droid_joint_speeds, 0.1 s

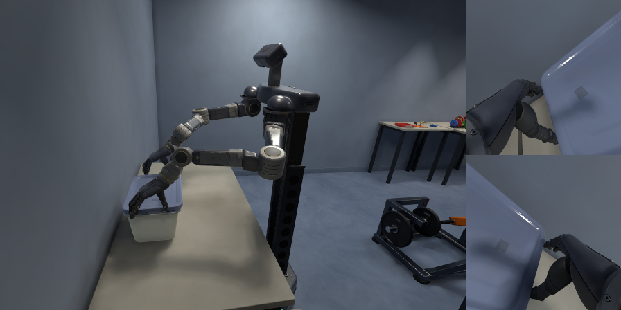R joints -7 79 -88 57 42 -77 72, 605 80 173, 1 -9 -100, 100 -6 2, 96, tips 12 -8 123, 21 102 125, 4 107 125, -13 107 121, -28 105 102. L joints 63 76 -88 75 60 -53 20, 606 407 174, 2 7 -100, -100 -6 -2, 96, tips 15 10 122, 21 -98 126, 4 -106 125, -13 -107 122, -28 -104 102. Torso joints 686. Base. Camera 500 1201 685, -21 -91 -35, -98 20 6

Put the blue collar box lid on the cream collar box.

[-0.02, 0.00, 0.00, -0.02, 0.00, 0.00, 0.00, 0.00, 0.024, 0.002, 0.002, 0.000, 0.000, 0.000, 0.000, 0.000, 0.000, 0.000, 0.000, 0.000, 0.000, 0.000, 0.000, 0.00, 0.00, 0.00, -0.01, 0.01, 0.01, -0.02, 0.02, -0.017, -0.003, -0.002, 0.000, 0.000, 0.000, 0.000, 0.000, 0.000, 0.000, 0.000, 0.000, 0.000, 0.000, 0.000, 0.000, 0.000, 0.000, 0.00]
